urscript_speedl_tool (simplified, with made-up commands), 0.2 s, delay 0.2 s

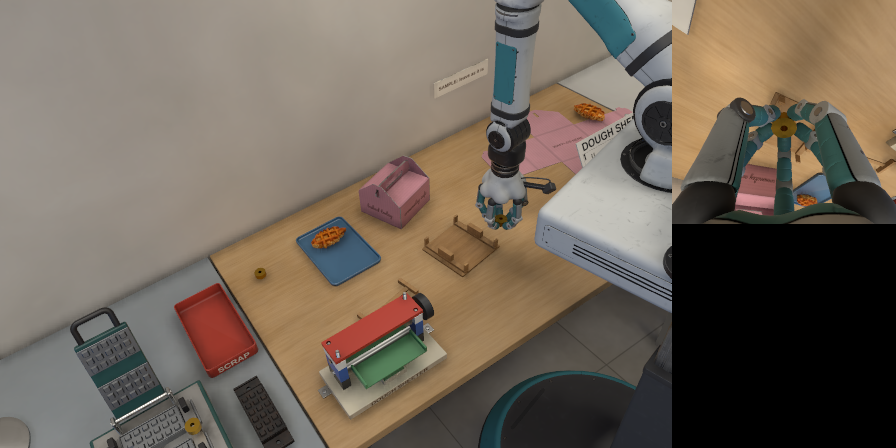R 265 973 988, 0 100 0, -98 0 -22, 23, tips 0 -21 146, 19 -6 147, 11 16 147, -10 15 146, -19 -6 147. Base. Camera 1846, -9 69 72, 99 13 0

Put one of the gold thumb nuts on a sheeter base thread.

speedl(in_tool([0.027, 0.130, -0.075, -0.02, -0.02, -1.17]), a=5)
rq_move(242)
set_thumb([0.000, 0.000, 0.000])
set_index([0.000, 0.000, 0.000])
set_middle([0.000, 0.000, 0.000])
set_ring([0.000, 0.000, 0.000])
set_little([0.000, 0.000, 0.000])
set_base([0.000, 0.000, 0.00])
